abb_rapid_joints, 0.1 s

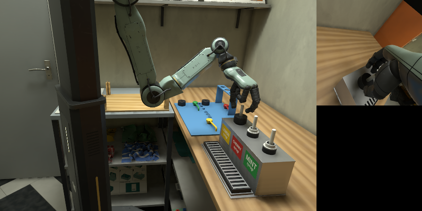R joints 25 9 122 -36 -105 44, 457 -300 204, 1 -6 -100, 5 -100 6, 48, tips 10 23 147, 31 94 150, 8 88 149, -13 50 68. Torso joints 771. Base. Camera -310 -800 533, 53 77 -37, 83 -56 3
MoveAbsJ [25.4,9.4,121.7,-36.0,-105.4,43.8], vmax, fine, tool0;
g_MoveTo 48.3;
Set_thumb [9.8,23.3,147.3];
Set_index [31.1,93.7,150.2];
Set_middle [7.7,87.7,149.0];
Set_ring [-13.5,50.0,68.2];
Set_torso [771.4];
Set_base [0.0,0.0,0.0];

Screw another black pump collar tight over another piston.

MoveAbsJ [19.9,13.1,118.3,-38.1,-108.3,46.1], vmax, fine, tool0;
g_MoveTo 60.7;
Set_thumb [17.9,16.3,148.3];
Set_index [31.1,97.7,150.1];
Set_middle [8.0,95.2,149.9];
Set_ring [-13.5,49.3,73.4];
Set_base [-0.1,0.0,0.0];
